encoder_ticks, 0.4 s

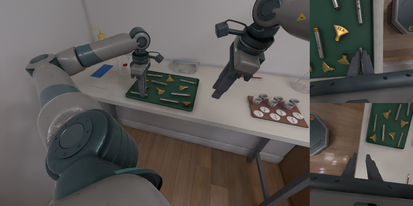R joints 109 -19 -85 71 -73 78 -45, 465 347 171, 0 29 -96, 69 69 20, 30. L joints 111 107 -100 117 89 -102 -32, 317 636 19, 0 0 -100, -68 -74 0, 10. Torso joints 586. Camera 93 80 470, 35 67 -65, 89 -46 0
3291,1827,1085,2851,1219,2936,1537,30,3310,3264,911,3375,3062,889,1679,10,586

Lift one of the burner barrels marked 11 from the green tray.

3283,1845,1080,2882,1208,2871,1705,30,3319,3211,952,3345,3127,854,1782,0,586
